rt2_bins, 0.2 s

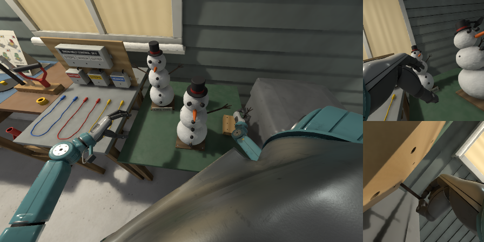R 304 -668 104, -3 -100 -7, 100 -3 1, 0, tips 18 35 106, 19 54 108, 6 44 73. L 511 2 239, -1 -76 -65, -58 53 -62, 85, tips 15 3 125, 21 -97 125, 4 -96 125. Base. Head -33 54. Camera 113 -40 702, 49 -32 -81, -55 -84 0

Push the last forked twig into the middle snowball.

0 128 128 129 128 128 128 253 128 128 128 128 128 128 128 128 127 128 128 128 128 128 128 29 128 128 128 128 128 128 128 128 128 128 128 128 128 128
